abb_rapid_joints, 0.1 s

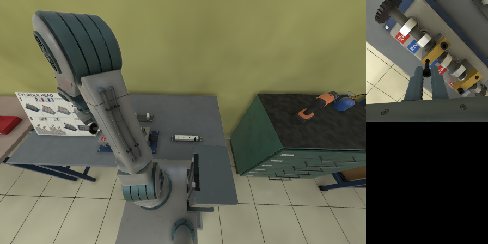R joints 85 19 47 121 -19 48 -164, 351 -279 234, 0 0 -100, -67 -74 0, 11. Torso joints 605. Base. Head -89 54. Camera -75 77 766, 1 -58 -81, -100 -2 0
MoveAbsJ [84.6,18.8,47.4,120.8,-18.7,47.7,-163.9], vmax, fine, tool0;
g_MoveTo 11.4;
Set_torso [604.6];
Set_base [0.0,0.0,0.0];
Set_head [-88.7,54.3];

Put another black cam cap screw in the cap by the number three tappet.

MoveAbsJ [84.5,18.9,47.2,121.1,-18.9,47.3,-163.5], vmax, fine, tool0;
g_MoveTo 0.0;
Set_base [0.1,0.0,0.0];
Set_head [-88.6,54.3];
